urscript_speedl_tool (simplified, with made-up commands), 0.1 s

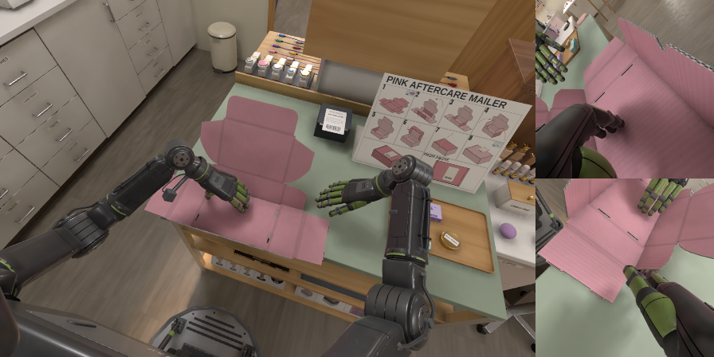R 286 670 331, 22 97 -8, -92 23 31, 29, tips 56 104 75, 27 143 97, 4 153 102, -18 144 98, -40 123 85. L -91 714 377, 4 99 9, -94 1 33, 96, tips 15 12 123, 21 -105 124, 5 -107 125, -13 -107 121, -28 -104 102. Base. Camera 1580, 5 83 55, 100 -5 0

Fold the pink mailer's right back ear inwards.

right: speedl(in_tool([-0.096, 0.125, 0.058, 0.03, -0.02, -0.15]), a=5)
right: rq_move(177)
right: set_thumb([0.000, 0.000, 0.000])
right: set_index([0.000, 0.000, 0.000])
right: set_middle([0.000, 0.000, 0.000])
right: set_ring([0.000, 0.000, 0.000])
right: set_little([0.000, 0.000, 0.000])
left: speedl(in_tool([0.000, 0.000, 0.000, 0.00, 0.00, 0.00]), a=5)
left: rq_move(20)
left: set_thumb([0.000, 0.000, 0.000])
left: set_index([0.000, 0.000, 0.000])
left: set_middle([0.000, 0.000, 0.000])
left: set_ring([0.000, 0.000, 0.000])
left: set_little([0.000, 0.000, 0.000])
set_base([0.000, 0.000, 0.00])
